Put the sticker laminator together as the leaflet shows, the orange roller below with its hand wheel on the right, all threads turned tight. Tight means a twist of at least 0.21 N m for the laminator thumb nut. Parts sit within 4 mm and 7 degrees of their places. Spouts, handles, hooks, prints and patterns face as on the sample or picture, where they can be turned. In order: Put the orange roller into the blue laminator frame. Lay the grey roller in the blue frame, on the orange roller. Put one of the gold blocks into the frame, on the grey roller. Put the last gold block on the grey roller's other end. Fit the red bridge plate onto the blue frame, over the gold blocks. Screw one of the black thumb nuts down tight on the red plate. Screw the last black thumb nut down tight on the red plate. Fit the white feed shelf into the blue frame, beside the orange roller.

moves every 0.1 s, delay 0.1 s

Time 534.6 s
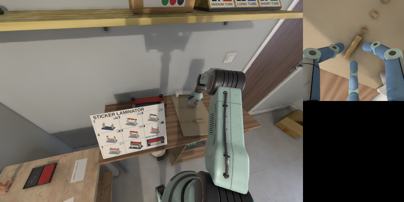C546 R592669406500600497492503600041t500472647i525514647m475515647e572561336

R500514499
R499509496
R499504494
R499502493
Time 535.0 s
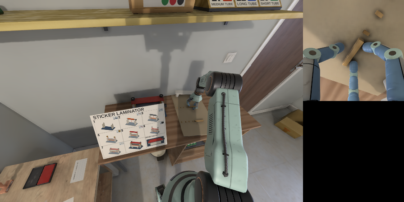C546 R592674405500600497492503600041t500472647i524516647m475515647e572562337

R499502491500500500500i502498500
R498502490i502497500
R498502488i502496500m500497500
R498502488i503495500
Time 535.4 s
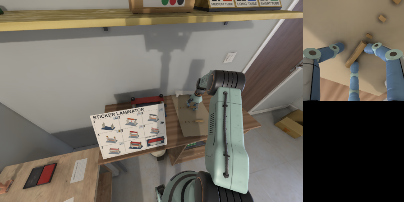C546 R592674402500600498492502600043t500472647i524517646m475517647e572558335

R498502488m500496500
R498502489i503495500
R498502490i503495500m499496500
R498502490
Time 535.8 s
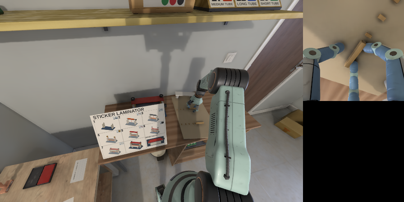C546 R591674398500600498492502600041t500472647i524515646m475515646e571555333

hold
hold
Ri503497501
hold
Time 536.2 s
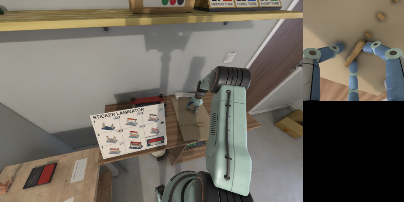C546 R591674396500600498492502600040t500472647i525514646m476513646e571555333

Rm498499501
hold
Rm498500501
R500501499t500494500i508502501m493504501
R500497501t500482500i521510500m480511500
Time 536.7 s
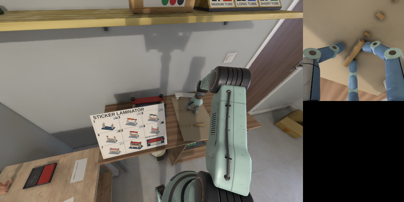C546 R591674396500600498492502600041t500470647i525513646m475513646e571555333

R499492505500500500500t500472500i535518499m466520499
R497483514505501499500t500472500i531519498m470518498
R494475522511502497500i515512499m484510499
R491472530515504497500i502504500m496503500
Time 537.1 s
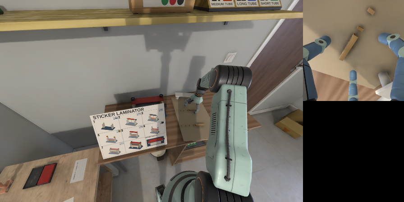C546 R589667402502600506494495600112t500439647i559532646m443532646e569551331

R488471538515505498500m501500501
R486475544506506500500
R486479546497506503500
R488488541492504504500i499500500m501500500
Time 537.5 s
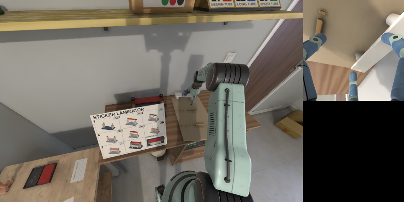C546 R584656420503599515502485599112t500437647i556532647m444532647e566555334

R491495534490503503500
R493503522492502502500
R497508511496501501500
R499507504
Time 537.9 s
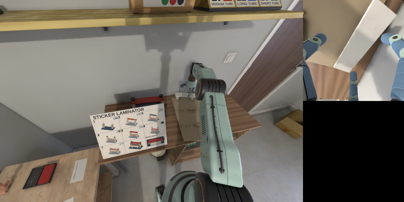C546 R580656430500600503506497600112t500437647i556532647m444532647e566577343

hold
R500501500500500500500
hold
hold
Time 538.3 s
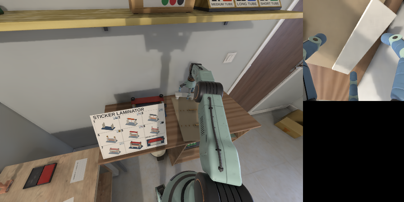C546 R580657430500600503506497600112t500437647i556532647m444532647e566578344

Rt500504500i504503500m496503500
Rt500526500i508505500m492505500
Rt500527500i509505499m490506499
Ri509505499m491505499
Ri508505498m491505498
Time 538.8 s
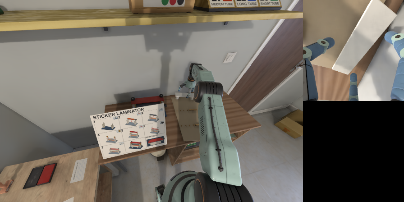C546 R580657430500600503506497600108t500460647i564537646m436537647e566578344

Ri507504498m492505498
Ri507504499m492504498
Ri506503499m493504498
Ri506503498m495503498
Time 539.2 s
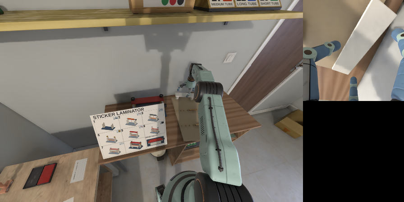C546 R580657430500600503506497600121t500464647i573542644m426543644e566578344

hold
hold
hold
R500504500t500501499i501501500
R499508501500500501500t500502499
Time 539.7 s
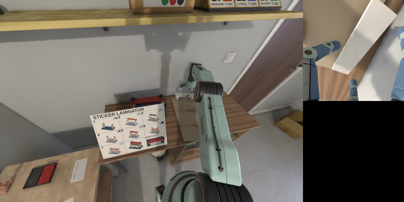C546 R580657430500600503506497600127t500465647i578545643m422545643e566578344

R499513502
R500515502
R500513501
R500509500
